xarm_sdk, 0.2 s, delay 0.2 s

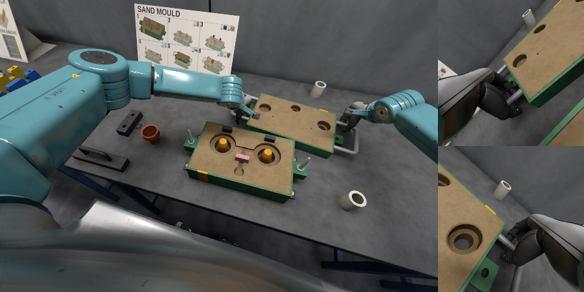R 666 -298 27, 0 1 -100, 99 -11 0, 27, tips 15 26 125, 24 68 126, 6 68 125. L 589 80 26, 0 0 -100, -99 12 0, 27, tips 15 -26 125, 24 -68 126, 7 -68 126. Base. Camera 126 21 527, 52 17 -84, 30 -95 0
right.set_servo_cartesian([665.9, -298.1, 26.5, 179.9, -0.5, 83.5])
right.set_gripper_position(236)
right.move_thumb(14.7, 26.2, 124.6)
right.move_index(24.2, 67.9, 125.8)
right.move_middle(6.5, 67.7, 125.2)
left.set_servo_cartesian([589.0, 80.4, 26.4, -180.0, 0.1, -96.9])
left.set_gripper_position(239)
left.move_thumb(14.7, -25.9, 124.8)
left.move_index(24.0, -67.8, 125.7)
left.move_middle(6.8, -68.0, 125.5)
base.move(0.0, 0.0, 0.0)

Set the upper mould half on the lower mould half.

right.set_servo_cartesian([665.8, -298.5, 25.2, 179.8, -0.4, 83.4])
right.set_gripper_position(181)
right.move_thumb(14.7, 30.7, 124.6)
right.move_index(24.2, 62.9, 125.8)
right.move_middle(6.5, 64.7, 125.2)
left.set_servo_cartesian([588.9, 80.4, 24.0, -179.9, 0.1, -97.0])
left.set_gripper_position(182)
left.move_thumb(14.7, -30.9, 124.8)
left.move_index(24.0, -63.8, 125.7)
left.move_middle(6.8, -64.0, 125.5)
base.move(0.2, 0.1, 0.0)
